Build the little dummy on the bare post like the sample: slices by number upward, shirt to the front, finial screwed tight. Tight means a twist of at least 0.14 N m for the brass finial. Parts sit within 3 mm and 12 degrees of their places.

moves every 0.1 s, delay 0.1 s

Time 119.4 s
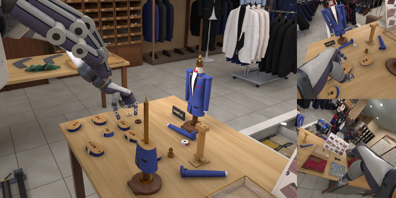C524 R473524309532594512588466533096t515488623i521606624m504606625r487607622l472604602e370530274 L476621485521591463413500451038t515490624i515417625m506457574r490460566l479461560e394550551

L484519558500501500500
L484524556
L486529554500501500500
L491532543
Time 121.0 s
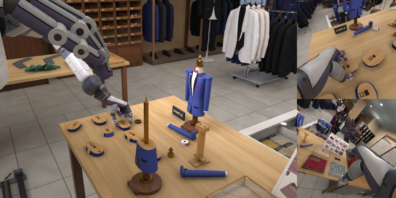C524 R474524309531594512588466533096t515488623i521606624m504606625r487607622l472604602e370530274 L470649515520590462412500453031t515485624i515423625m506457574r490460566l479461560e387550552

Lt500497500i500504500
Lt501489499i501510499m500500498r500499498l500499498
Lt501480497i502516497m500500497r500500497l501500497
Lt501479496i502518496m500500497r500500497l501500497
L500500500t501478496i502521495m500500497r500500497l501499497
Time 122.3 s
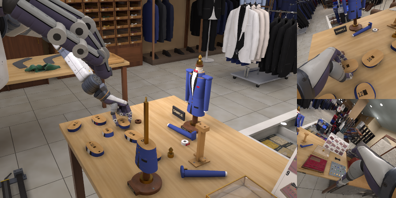C524 R473524309531594512588466533096t515488623i521606624m504606625r487607622l472604602e370530274 L470643513520591463412500453028t515484624i515425625m506456565r490459558l479460552e387546553

L511459464
L512460459
L512460457m500499499r500499499l500499499
L512460457500499500500
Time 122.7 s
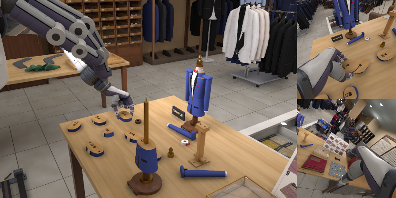C524 R473524308531594512588466533096t515488623i521606624m504606625r487607622l472604602e370530274 L475628498521591463412500452029t515484624i515425625m506455563r490458557l478458551e389545553

L512460457
L513460457500499500500e525510492
L513460457e530509490
L513459456
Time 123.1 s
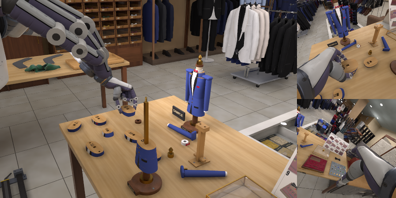C524 R473524309531594512588466533096t515488623i521606624m504606625r487607622l472604602e370530274 L479612482521591463413500450029t515484624i515425625m506455562r490458556l478458551e398548551

L513460456500499500500
L513460456
L513460457
L512460457
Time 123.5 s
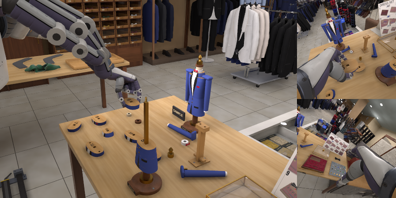C524 R473524309531594512588466533096t515488623i521606624m504606625r487607622l472604602e370530274 L484599467522591464414500450029t515484624i515425625m506455562r490458556l478458551e409552546

L513459457500499500500e548503470
L513460456e550499465
L513460457e549494461
L512460456500499500500
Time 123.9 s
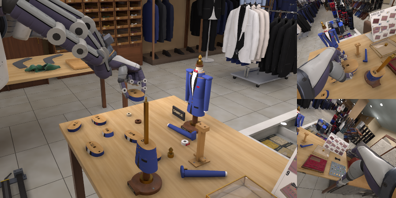C524 R473524309531594512588466533096t515488623i521606624m504606625r487607622l472604602e370530274 L489582449522591464414500449029t515484624i515425625m506455562r490458556l478458551e431554531

L513461456
L513464453
L514471452e537487451
L514479453500499500500e532487451
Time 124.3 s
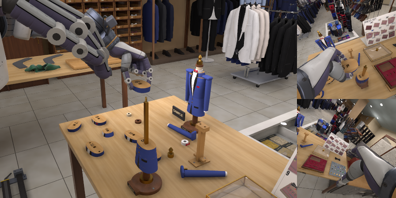C524 R473524309531594512588466533096t515488623i521606624m504606625r487607622l472604602e370530274 L493569434522591464415500448029t515484624i515425625m506455562r490458556l478458551e443551518

L511492461
L507507475
L503513488
L501510497
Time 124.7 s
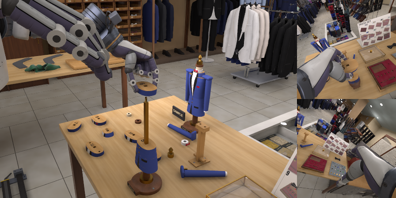C524 R473524308531594512588466533096t515488623i521606624m504606625r487607622l472604602e370530274 L498568420522591464415500447029t515484624i515425625m506455562r490458556l478458551e453549502

hold
hold
hold
L500500499500501500500
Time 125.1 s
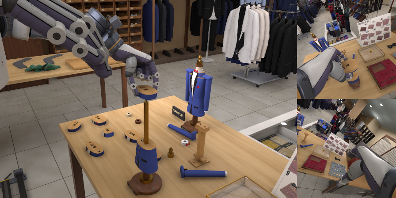C524 R473524309531594512588466533096t515488623i521606624m504606625r487607622l472604602e370530274 L497569420522591464415500447029t515484624i515425625m506455562r490458556l478458551e452550502

L500502500500502500500
L500507501
L500512501
L500515500
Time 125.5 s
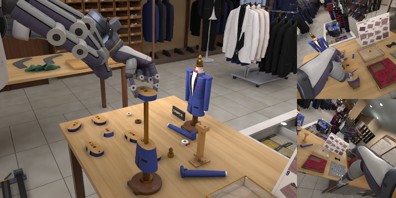C524 R473524309531594512588466533096t515488623i521606624m504606625r487607622l472604602e370530274 L497572420522591464414500449029t515484624i515425625m506455562r490458556l478458551e452551503

L500517500
L500525500
L500535500e492515504
L500547500e490519504
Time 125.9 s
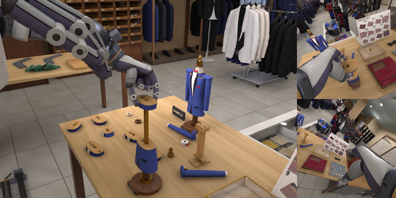C524 R473524308531594512588466533096t515488623i521606624m504606625r487607622l472604602e370530274 L497581420522591464414500449029t515484624i515425625m506455562r490458556l478458551e450556504

L501553500e489521504
L500556500e488525502
L500553500e488523501
L499542500
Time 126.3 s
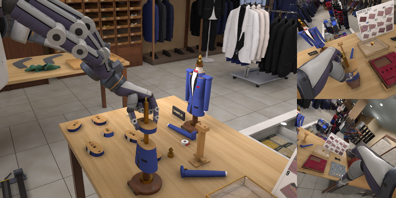C524 R473524309531594512588466533096t515488623i521606624m504606625r487607622l472604602e370530274 L498601420522591464414500449029t515484624i515425625m506455562r490458556l478458551e445565505

L499530500
L500516500
L500508500t500484497i502516497r500499500
Lt500494499i501505499r500499500
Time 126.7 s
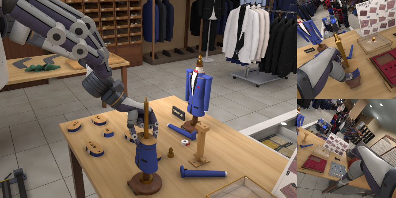C524 R473524309531594512588466533096t515488623i521606624m504606625r487607622l472604602e370530274 L498609420522591464414500449029t515484624i515425625m506455562r490458556l478458551e443568505

L500502500t500501500i500499500r500501500
Lt501503500i500497500r500501500
Lt501505500i500495500
Lt500506500i500492500m500501505r500501504l500502503
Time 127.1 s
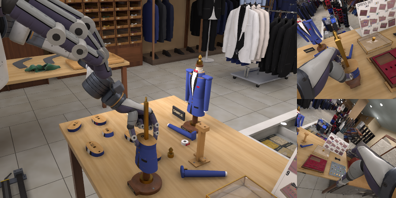C524 R473524309531594512588466533096t515488623i521606624m504606625r487607622l472604602e370530274 L498610420522591464414500449034t515487624i515421625m506455562r490458556l478458551e443569505

Lt500503500i500495500m500502507l500501504
Lm500502507r500501507l501502505
L497494504m500500506
L492485513m500500505r500500504l500500502
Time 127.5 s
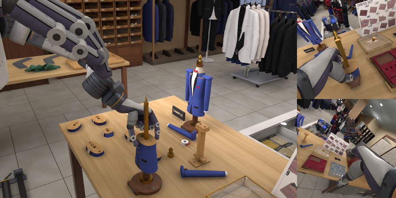C524 R473524308531594512588466533096t515488623i521606624m504606625r487607622l472604602e370530274 L497610420522591464414500449039t515490624i515416625m506457571r490460563l479460556e443568505

L484478526500503500500t500511500i500489500r500500502l500500502e491486531
L474479539500508500500t500515500i500484500r500500502e480481548
L468487546500516500500t500513500l500500502e466478562
L464497547500524500500e453475568
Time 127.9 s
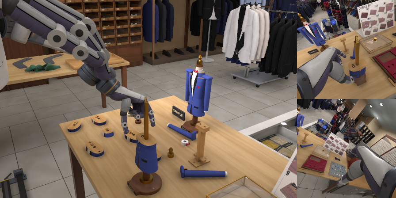C524 R474524308531594512588466533096t515488623i521606624m504606625r487607622l472604602e370530274 L489602433518591462410500457060t515504624i515401625m506457574r490460566l478460558e436562521

L463505545500530501500l500500501
L462511542500533501500l501501501
L463514541500533501500
L463517541500533500500
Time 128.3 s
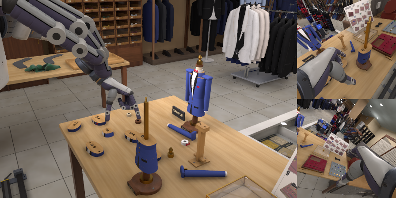C524 R473524309532594512588466533096t515488623i521606624m504606625r487607622l472604602e370530274 L474606449501591459400500496062t515506624i515400625m506457574r490460566l479461560e414551544

L466516539499531500500
L470515534499527500500e464469519
L475513530499524500500e475473512
L477513527500522500500
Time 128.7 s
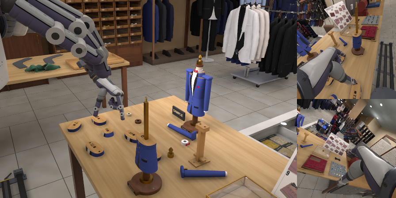C524 R473524309532594512588466533096t515488623i521606624m504606625r487607622l472604602e370530274 L462611461488591460404500529062t515506624i515400625m506457574r490460566l479461560e401542551

L479512526500520500500
L479511524500519500500
L478511525500520500500
L476512527500523500500
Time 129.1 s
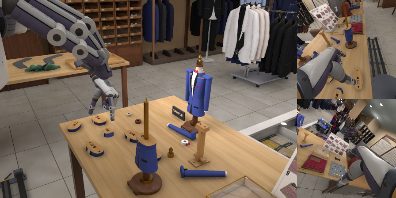C524 R473524308531594512588466533096t515488623i521606624m504606625r487607622l472604602e370530274 L452616472477591465417500556062t515506624i515400625m506457574r490460566l479461560e392535554

L472514530500525501500
L469515532499528500500
L466516535499531500500
L464517538500533500500
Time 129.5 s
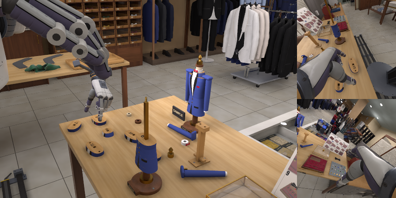C524 R473524309531594512588466533096t515488623i521606624m504606625r487607622l472604602e370530274 L440621485466591475441500581062t515506624i515400625m506457574r490460566l479461560e388534555

L463518539500533500500
L463518538500533500500
L462518539500533500500
L463519538501533500500
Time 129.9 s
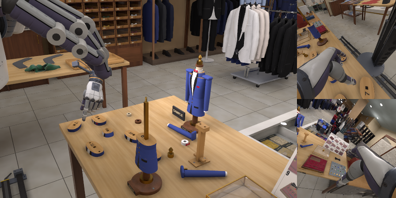C524 R473524309531594512588466533096t515488623i521606624m504606625r487607622l472604602e370530274 L426628500459591491481501598062t515506624i515400625m506457574r490460566l479461560e387535555

L463520537501532501500
L471523526501525501500
L482527512501516501500
L492522502501508500500e514508497
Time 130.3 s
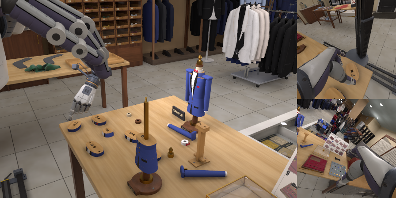C524 R473524309532594512588466533096t515488623i521606624m504606625r487607622l472604602e370530274 L415635511458591504511501599062t515506624i515400625m506457574r490460566l479461560e388536555

hold
L500502500
hold
hold
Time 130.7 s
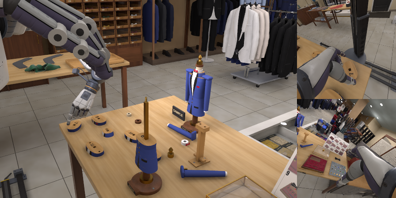C524 R473524308531594512588466533096t515488623i521606624m504606625r487607622l472604602e370530274 L414639511458591507516500599062t515506624i515400625m506457574r490460566l479461560e391538554

L500513500
L501525501t500495500i500505500
L501530500
L501523500t500496500i500504500
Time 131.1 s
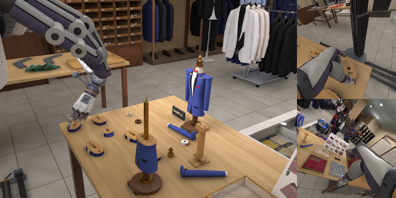C524 R473524309531594512588466533096t515488623i521606624m504606625r487607622l472604602e370530274 L414646511458590507516500599056t515502625i515405626m506457574r490460566l479461560e395542553

L500513500t500496500i500504500
Lt499500500i500505500
Lt500499500i501500500
L500500500t500491501i500506501m500500499r500500499l500500499
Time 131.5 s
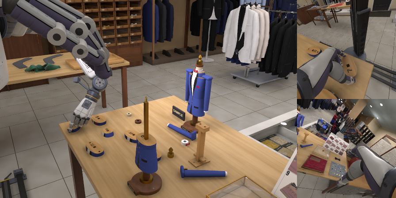C524 R473524308532594512588466533096t515488623i521606624m504606625r487607622l472604602e370530274 L414650511458591507516500599055t515502624i515407625m506457574r490460566l479461560e397544552

Lt501482501i501514501m500500497r500500497l500500497
Lt501478500i501521500l501500497
Li501521500m500500497r500500497
Lt501479500i501521500m500500497r500500497l501499498
Lm500500497l500500498
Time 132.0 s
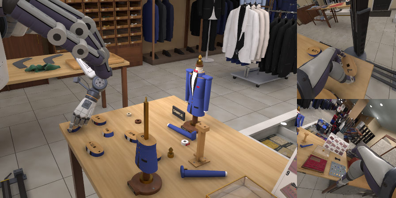C524 R473524309531594512588466533096t515488623i521606624m504606625r487607622l472604602e370530274 L414650511458591507516500599051t515498625i515408626m506457570r490460563l479461556e396544552

Lm500500497r500500497l500500498
Lm500500497r500500497l500500498
L502492498
L504478495500499500500m500500497r500499498l500499498
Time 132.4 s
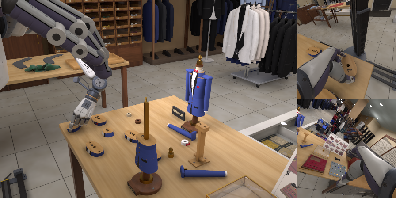C524 R473524309531594512588466533096t515488623i521606624m504606625r487607622l472604602e370530274 L414650511458591507516500599051t516498625i515408626m506457566r490460559l479460554e396544552

L512466487500497500500
L521462477500494500500
L530462468500493500500m500499499r499499498l500499499
L535462464500492500500
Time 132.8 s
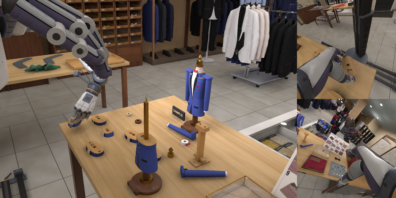C524 R473524309532594512588466533096t515488623i521606624m504606625r487607622l472604602e370530274 L419637505458591505511500599051t516498625i515408626m506457564r491459558l479460552e394540553

L536463462500491500500
L536463461499491500500m500499499r500498499e518495496
L535463461499491500500e520496495
L535463463500491500500
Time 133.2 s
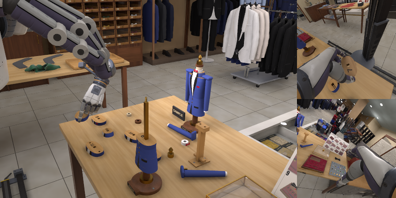C524 R473524309531594512588466533096t515488623i521606624m504606625r487607622l472604602e370530274 L433623490458591500500500600051t516498625i515408626m506455563r490457556l478459551e400538552

L535463462500491500500
L535463463500491500500
L535463462499491500500
L535463462499491500500
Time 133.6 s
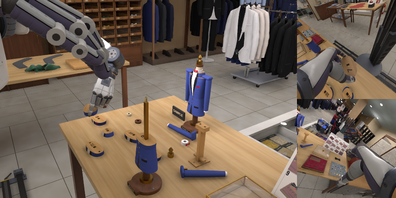C524 R473524309531594512588466533096t515488623i521606624m504606625r487607622l472604602e370530274 L447609476458591495488500599052t516498625i515408626m506455562r490457556l478459551e409537549

L535464463500491500500e529493487
L535463463500491500500e531489485
L535463462500491500500
L535463462500491500500
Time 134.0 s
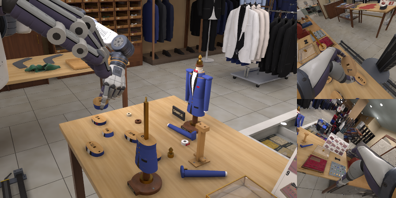C524 R473524309531594512588466533096t515488623i521606624m504606625r487607622l472604602e370530274 L460595461459591490477500597052t516498625i515408626m506455562r490457556l478459551e421534543

L535463462500491500500
L536463462500491500500
L535463462499491500500
L535464462499491499500e530483474
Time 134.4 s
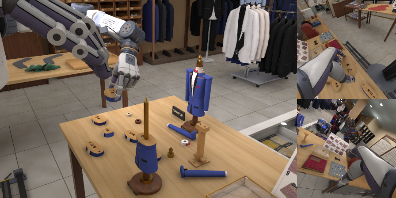C524 R473524309531594512588466533096t515488623i521606624m504606625r487607622l472604602e370530274 L474581447460590486465499594052t516498625i515408626m506455562r490457556l478459551e433530535

L535466462500491499500e529481471
L537469460500491499500e530483467
L537476459500491500500e528487465
L537483459500492500500e528489461
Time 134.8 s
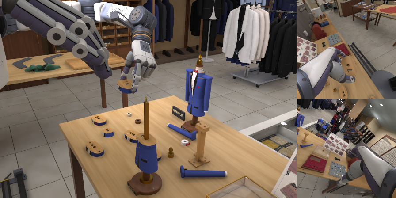C524 R473524309531594512588466533096t515488623i521606624m504606625r487607622l472604602e370529274 L488568432462591481455500589052t516498625i515408626m506455562r490457556l478459551e444524523

L530496467500493500500e522495467
L520508478e514502478
L509515491
L503511498500499499500
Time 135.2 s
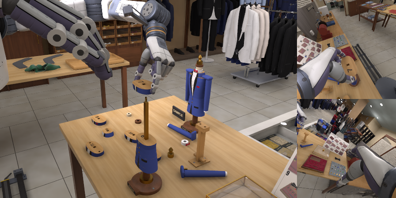C524 R474524308531594512588466533096t515488623i521606624m504606625r487607622l472604602e370530274 L498567420463590478448499586052t516498625i515408626m506455562r490457556l478459551e451524513

hold
hold
hold
L500501500
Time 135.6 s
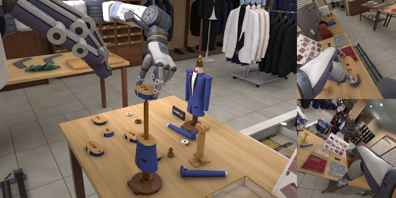C524 R473524309532594512588466533096t515488623i521606624m504606625r487607622l472604602e370530274 L498569420464591478448500585052t516498625i515408626m506455562r490457556l478459551e451524513

L500502501
L500507501
L500511501
L500515500
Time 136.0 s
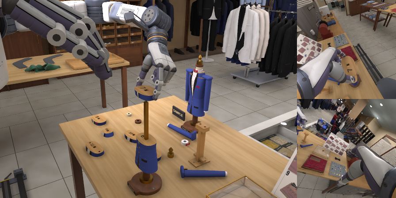C524 R473524309531594512588466533096t515488623i521606624m504606625r487607622l472604602e370530274 L498571420464591478448500585052t516498625i515408626m506455562r490457556l478459551e451525513

L500516499
L500521499
L500529500
L500540501e502519496
